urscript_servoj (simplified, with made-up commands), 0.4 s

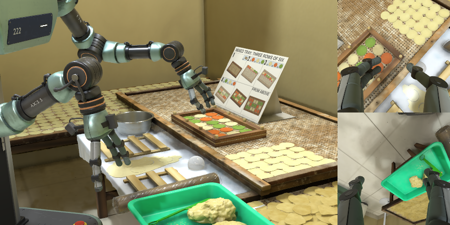R joints 3 6 117 7 -108 -87, 452 -259 229, 20 0 -98, 0 100 0, 126, tips 0 -75 146, 12 74 147, -12 74 147. L joints -2 42 96 39 -62 84, 527 455 196, 50 1 -86, -16 -98 -11, 55, tips 0 37 145, 12 -35 146, -12 -36 147. Torso joints 497. Base. Camera 885 -1208 653, -28 92 -27, 96 28 -5
right: servoj([0.0454, 0.1094, 2.0430, 0.1147, -1.8806, -1.5194])
right: rq_move(0)
right: set_thumb([0.000, -0.075, 0.146])
right: set_index([0.012, 0.074, 0.147])
right: set_middle([-0.012, 0.074, 0.147])
left: servoj([-0.0404, 0.7413, 1.6789, 0.6838, -1.0824, 1.4616])
left: rq_move(144)
left: set_thumb([0.000, 0.037, 0.145])
left: set_index([0.012, -0.035, 0.146])
left: set_middle([-0.012, -0.036, 0.147])
set_torso([0.497])
set_base([0.000, 0.000, 0.0000])

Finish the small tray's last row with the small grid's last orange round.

right: servoj([0.0463, 0.1089, 2.0419, 0.1137, -1.8803, -1.5199])
left: servoj([-0.2481, 0.9508, 2.0155, 0.7022, -1.1033, 1.7797])
left: rq_move(145)
left: set_thumb([0.000, 0.036, 0.145])
left: set_middle([-0.012, -0.035, 0.147])
